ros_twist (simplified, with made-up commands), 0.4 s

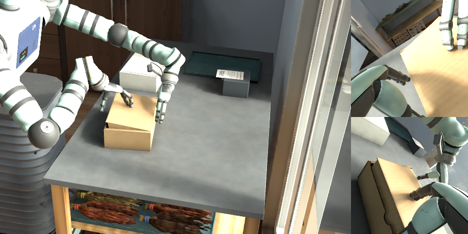R 436 -26 101, 3 1 -100, 84 54 3, 81, tips 13 -11 103, 18 90 104, 3 94 105. L 585 23 68, -21 -2 -98, -17 98 2, 81, tips 14 10 104, 18 -86 105, 3 -90 106. Base. Camera 835 -1504 982, -10 85 -51, 99 15 4

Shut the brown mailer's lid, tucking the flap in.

right_twist: {linear: {x: -0.014, y: -0.001, z: -0.019}, angular: {x: -0.18, y: 0.29, z: -0.11}}
right_gripper: {position: 0.081}
right_thumb: {thumb_x: 0.000, thumb_y: 0.000, thumb_z: 0.000}
right_index: {index_x: -0.001, index_y: -0.004, index_z: 0.001}
right_middle: {middle_x: 0.000, middle_y: -0.006, middle_z: 0.001}
left_twist: {linear: {x: 0.013, y: 0.036, z: 0.104}, angular: {x: -0.05, y: -0.12, z: 0.18}}
left_gripper: {position: 0.057}
left_thumb: {thumb_x: -0.002, thumb_y: -0.044, thumb_z: 0.003}
left_index: {index_x: -0.001, index_y: 0.035, index_z: 0.004}
left_middle: {middle_x: 0.000, middle_y: 0.038, middle_z: 0.000}
cmd_vel: {linear: {x: 0.000, y: 0.000}, angular: {z: 0.000}}
